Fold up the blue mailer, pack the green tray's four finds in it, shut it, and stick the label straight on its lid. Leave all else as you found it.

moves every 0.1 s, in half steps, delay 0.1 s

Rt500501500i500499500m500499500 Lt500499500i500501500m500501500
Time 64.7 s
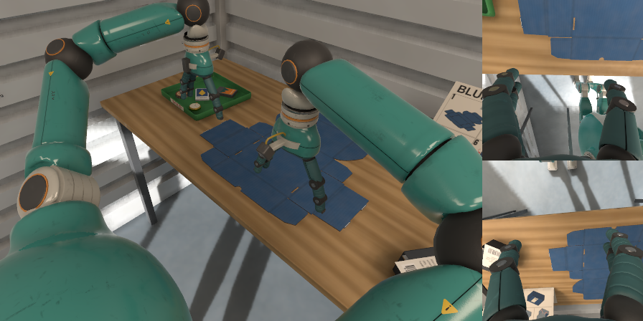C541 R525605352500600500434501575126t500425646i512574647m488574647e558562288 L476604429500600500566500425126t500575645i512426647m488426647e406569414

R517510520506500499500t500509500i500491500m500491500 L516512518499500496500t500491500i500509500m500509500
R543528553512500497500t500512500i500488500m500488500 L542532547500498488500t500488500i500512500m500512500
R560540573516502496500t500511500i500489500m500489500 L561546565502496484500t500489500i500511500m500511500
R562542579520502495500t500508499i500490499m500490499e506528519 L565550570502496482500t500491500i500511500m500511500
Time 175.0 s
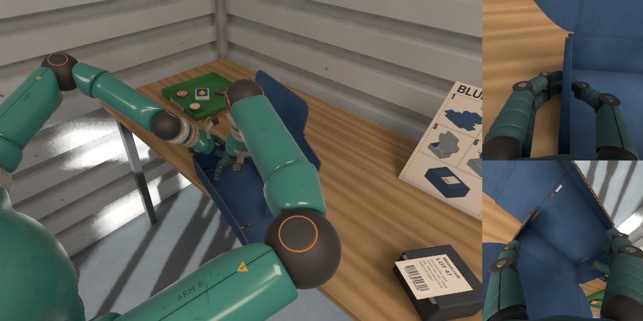C541 R506629381505599513401503517126t500425645i512574647m488574647e519581301 L493648428564568537549501413005t500515644i512493645m488493645e388584432

R502502484499478494500
R504500485498478496500
R504500485498476496500
R502502484499476494500
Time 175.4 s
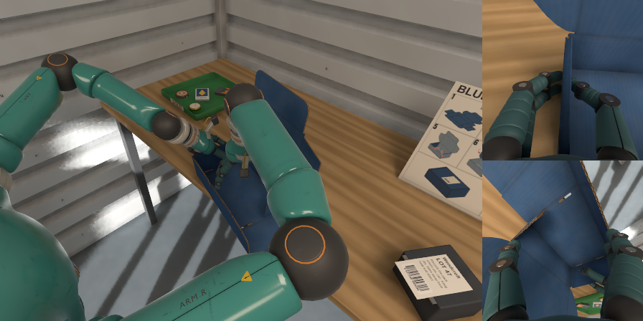C541 R507630378507599513400507499126t500425645i512574647m488574647e521582298 L493648428564568537549501413005t500515644i512493645m488493645e388584432

R502502484499478494500e504494483
R504500485498478496500
R504500485498478496500
R504502483499478494500
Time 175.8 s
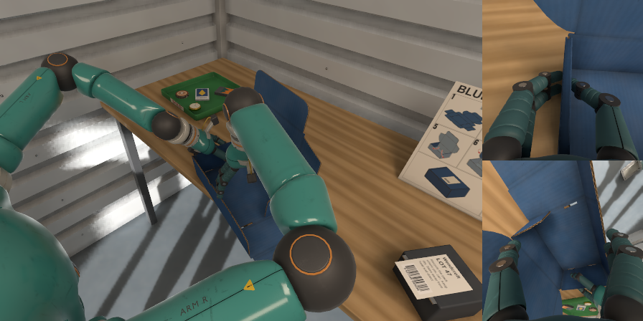C541 R507630375508599514402510484126t500425645i512574647m488574647e521581296 L493648428564568537549501413005t500515644i512493646m488493645e388584432

R502502484499478494500
R502502486499478496500
R504500485498480496500
R503500492498488496500
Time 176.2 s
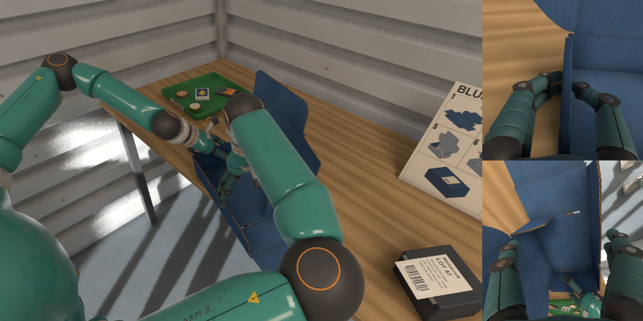C541 R508630371509599514407514466126t500425645i512574647m488574647e523582291 L493648428564568537549501413005t500515644i512493646m488493645e388584432

R500500498500496498500
hold
hold
hold
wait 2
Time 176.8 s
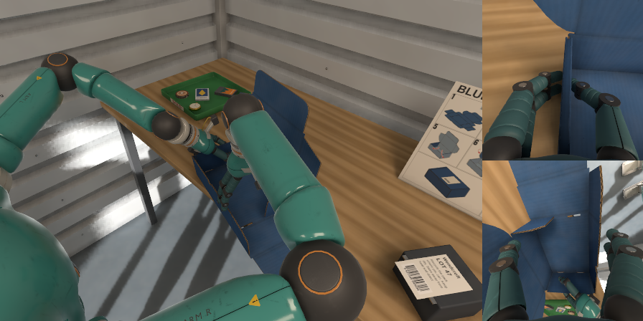C541 R508630371510598514408515465126t500425645i512574647m488574647e523582291 L493648428564568537549501413005t500515644i512493646m488493645e388584432

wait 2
R499514496
R499526494500502500500t500501500i500499500m500499500
R499528496
R500524498500502500500
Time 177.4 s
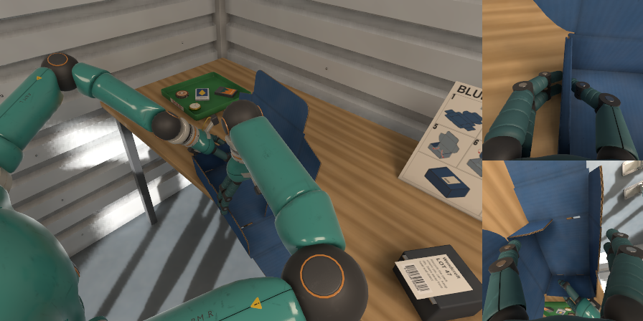C541 R508634370510598514407515465126t500425645i512573647m488573647e524584291 L493648428564568537549501413005t500515644i512493646m488493645e388584432

R500520500
R502518500t500503500i500498500m500497500
R502512502500502500500t500504502i500497501m500497501
R502506502t500503500i500497500m500497500
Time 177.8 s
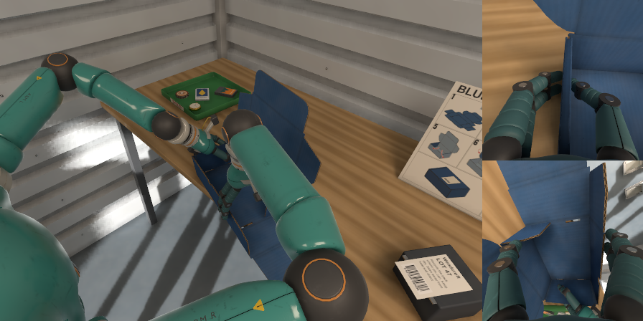C541 R508638370510598514407515467126t500428646i512571647m488571647e524585290 L493648428564568537549501413005t500515644i512493646m488493645e388584432

R502502502t500502501i500498501m500498501
R502502502t500507502i500495502m500494502
R502502502500502500500t500513504i500491503m500490504
R502504500t500514503i500491502m500488503 Lt500491497i500505499
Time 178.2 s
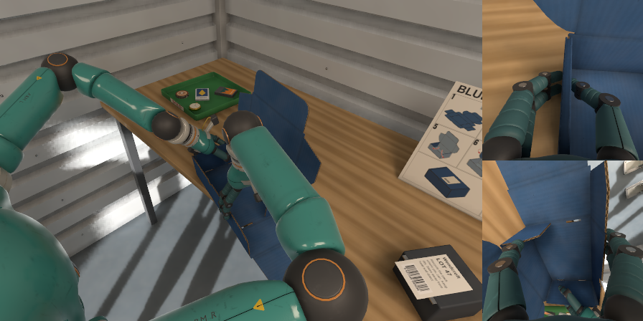C541 R508638370511598514407515467121t500431647i512567648m488571647e524586291 L493648428564568537549501413005t500515644i512493646m488493645e388584432

Ri500492502
R502506500498502502500t500510502i500494501m500491502
R502508500t500509501i500494500m500492501
Rm500492501e498496502
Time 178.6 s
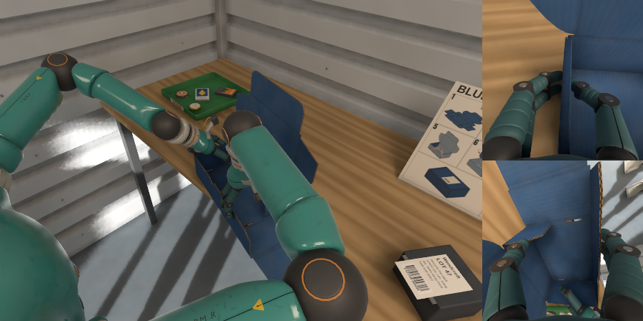C541 R508638370511598514406515468109t500438648i512562649m488565649e524586291 L493648428564568537549501413005t500515644i512493646m488493645e388584432

Rt500509500i500494500m500492501
R502508502499502504500t500509500i500494500m500491501
Rt500509500i500494500m500491501
Rt500509500i500493500m500490500
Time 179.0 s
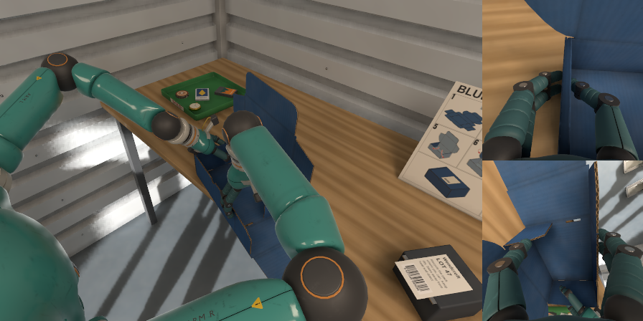C541 R508638370510598514406514468099t500443648i512558649m488561648e524585291 L493648428564568537549501413005t500515644i512493646m488493645e388584432

Rt500508500
Rt500505500i500496500m500493500
Rt500502499i500499499m500495500
Rt500499499i500501499m500497500 L500506500t500492496m500504499
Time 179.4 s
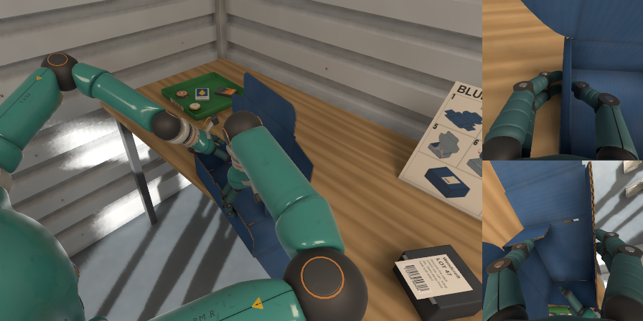C541 R508638370510598514406514468094t500446647i512555648m488558648e524585291 L493648428564568537549501413005t500515644i512493646m488493645e388584432

Rt500497499i500502499m500499500 L502510500
Rt500496499i500503499m500500499 L502516500t500493497
Rt500499499i500500499m500498499 L502520500m500504499e506502499
L502522500498502502500
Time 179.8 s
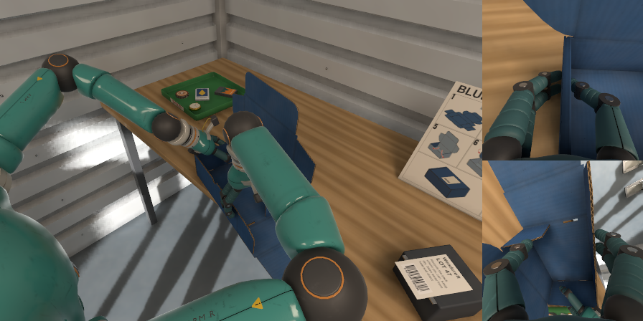C541 R508638370510599514406514469098t500443646i512557647m488559647e524585291 L493649428564567537549500413005t500514644i512492647m488492646e389584432

L504520501t500494498
Rt500501500 L502522502
Rt500501500i500501500
hold
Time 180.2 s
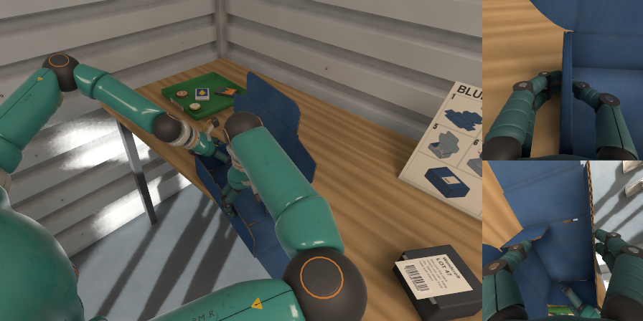C541 R508639370510599514406514469098t500442645i512556647m488558646e524585291 L493650428564568536549500413005t500514644i512492647m488492646e389584432

hold
Rm500499500 L504520501502500498500
Rt500500501 L504524501503500494500
L504528501505500493500t500496499i500507497m500506498
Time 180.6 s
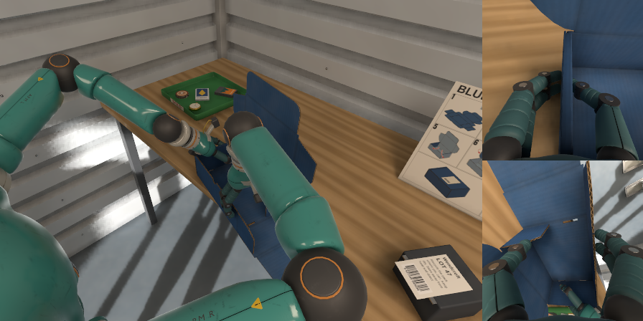C541 R508639370510599514406514469098t500442645i512556647m488558646e524585291 L493650428565567536549500413005t500514644i512492647m488492646e389585432

R502504502 L504532501505500493500
Rt500501500
Rt500496500i500506500m500504500
hold
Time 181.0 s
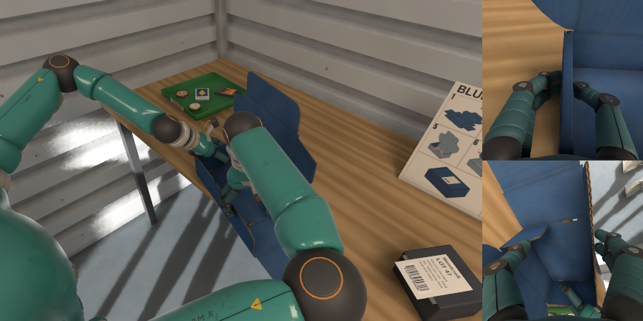C541 R508639370510598514406514469100t500441646i512557647m488558646e524585291 L493650428565567536549500413005t500514644i512492647m488492646e389585432

hold
Rt500497500m500502500
Rt500498500
Rm500501500
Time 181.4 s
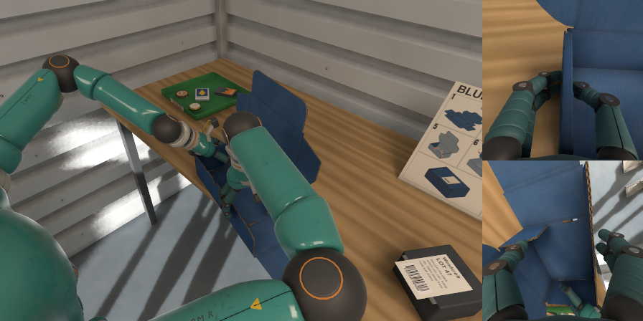C541 R508638370510598514406515469110t500435645i512562647m488562646e524585291 L493650428565567536549500413005t500514644i512492647m488492646e389585432

hold
Rt500502500m500499500
Rt500507500i500496500m500495500 Lt500492497i500509496m500508496
Li500510496
R502508502t500503501i500500499m500499500
Rt500506502i500498501m500497501 Lt500492497m500509497
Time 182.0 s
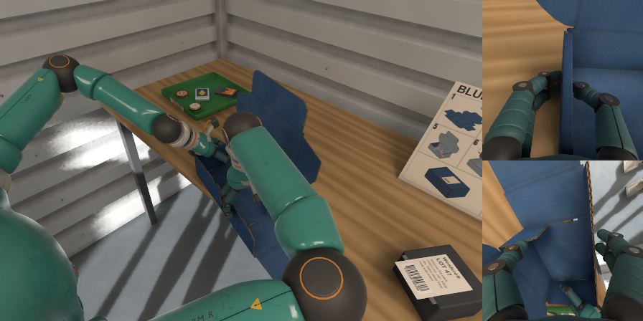C541 R508638370511598514406515469104t500438645i512559647m488559646e524585291 L493650428565567536549500413005t500514644i512492646m488492646e389585432

Rt500512502i500493501m500492501
Rt500517501i500489501m500488501
Rt500515501i500491501
Rt500510500i500493500m500490501 Lm500508496
